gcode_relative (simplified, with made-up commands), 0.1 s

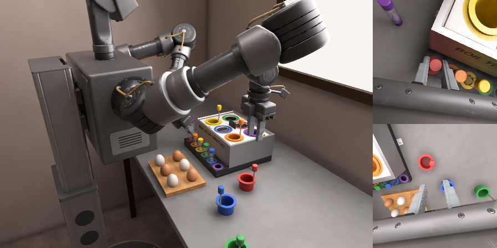R 420 -300 1046, 0 0 -100, -9 -100 0, 33. L 423 109 878, 53 6 -85, 11 -99 0, 23. Base. Camera -162 -864 1459, 45 78 -43, 86 -51 -2

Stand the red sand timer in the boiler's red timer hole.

T2 G91 G1 X-0.6 Y0.5 Z-0.3 A0.0 B0.0 C0.0 S32.9
